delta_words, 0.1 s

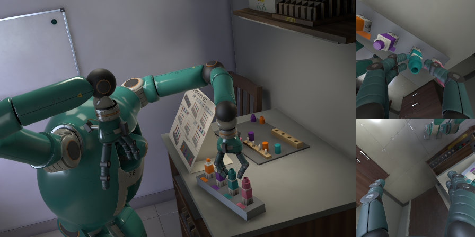R -223 486 920, 0 100 0, 38 0 93, 126, tips 0 -75 146, 12 74 147, -12 74 147. L 87 718 1211, 0 100 -1, 84 0 -54, 36, tips 0 27 145, 12 -26 146, -12 -26 146. Base. Camera 832, -5 37 93, 99 14 0

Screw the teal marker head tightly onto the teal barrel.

R right 0 L right 0 ccw 16 open 1t500500500i500500500m500499500 B500500500
